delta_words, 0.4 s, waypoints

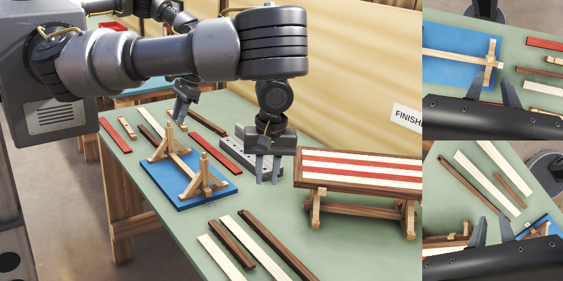R 131 506 795, 0 100 0, -100 0 6, 24. L -105 563 1251, -31 94 -17, -46 2 89, 34. Base. Camera 714, 0 46 89, 100 -1 0

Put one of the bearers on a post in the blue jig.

R right 0 L left 38 up 7 away 37 tipnear 3 cw 15 tipright 5 B500500500
